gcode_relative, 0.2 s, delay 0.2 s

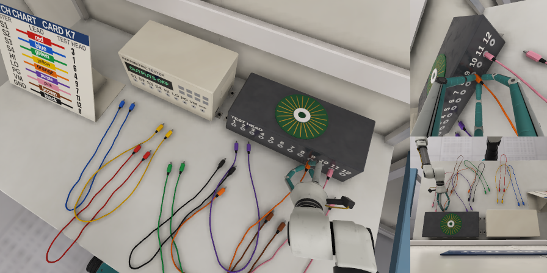R 733 -455 55, 79 -1 -62, -62 1 -79, 16, tips 0 -14 199, 13 7 200, -13 8 200. Base. Camera 386 -288 724, 40 21 -89, 47 -88 0

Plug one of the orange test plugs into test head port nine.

G91 G1 X0.0 Y0.0 Z0.0 A0.0 B0.0 C0.0 S0.0
M100 (thumb) 0.0 2.3 -1.9
M100 (index) -7.4 -3.1 -3.1
M100 (middle) 7.3 -4.3 -3.4
